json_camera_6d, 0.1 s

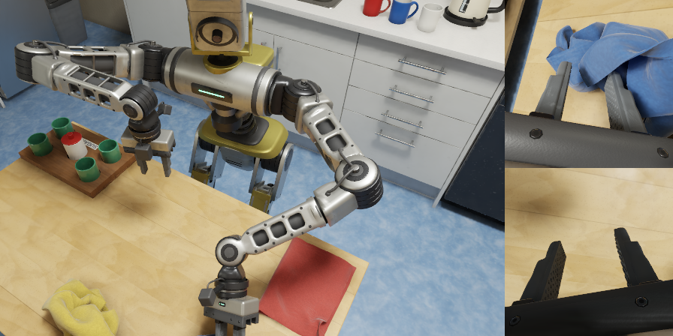R -242 5 973, -1 69 72, 99 12 -10, 50. L -46 375 767, -3 100 -10, -74 4 67, 35. Base. Camera 1691, 1 -69 -72
{"right": {"position": [-0.242, 0.005, 0.973], "rotation": [0.152, -0.714, 0.683, 0.988, 0.117, -0.098], "gripper": 0.050}, "left": {"position": [-0.046, 0.375, 0.767], "rotation": [-0.672, -0.089, -0.735, -0.740, 0.044, 0.671], "gripper": 0.035}, "base": [0.000, 0.000, 0.000]}

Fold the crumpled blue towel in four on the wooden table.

{"right": {"position": [-0.242, 0.005, 0.973], "rotation": [0.152, -0.715, 0.683, 0.988, 0.117, -0.098], "gripper": 0.050}, "left": {"position": [-0.045, 0.386, 0.766], "rotation": [-0.672, -0.090, -0.735, -0.740, 0.043, 0.671], "gripper": 0.035}, "base": [0.000, 0.000, 0.000]}
